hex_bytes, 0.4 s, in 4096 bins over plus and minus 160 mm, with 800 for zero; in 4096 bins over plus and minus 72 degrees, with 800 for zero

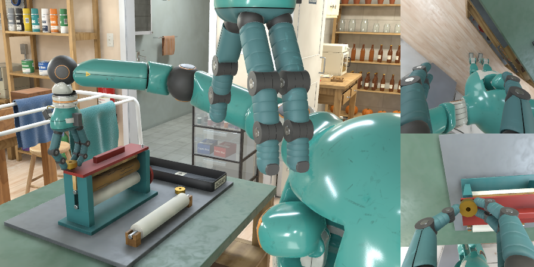R -329 365 1017, 0 100 0, 49 0 87, 23, tips 0 -20 145, 12 20 146, -12 20 146. L 40 90 349, 0 100 0, -27 0 96, 126, tips 0 75 145, 12 -74 147, -12 -74 147. Base. Camera 1416, 0 27 96, 100 -1 0

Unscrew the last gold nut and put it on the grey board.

7EC8097FD8017FE253EF5800800800800800800800800800800800800800800800000800800800800800800800800800800800800
